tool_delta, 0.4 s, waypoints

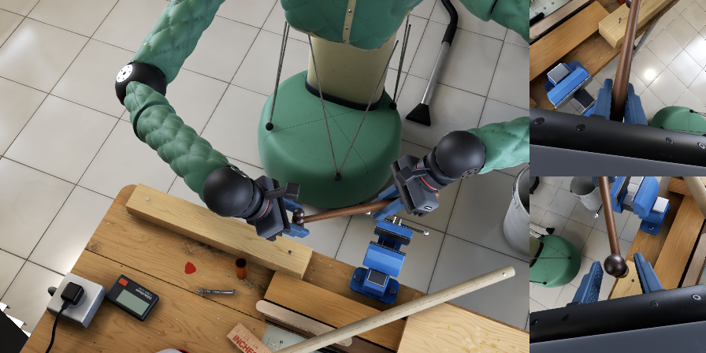R 60 1143 593, 62 77 13, 21 0 -98, 46. L 223 1161 626, -62 77 -13, -21 0 98, 17. Camera 1300, -1 85 52, 100 1 0

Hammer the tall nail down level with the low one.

R496499472499500502512 L501500499500502500484
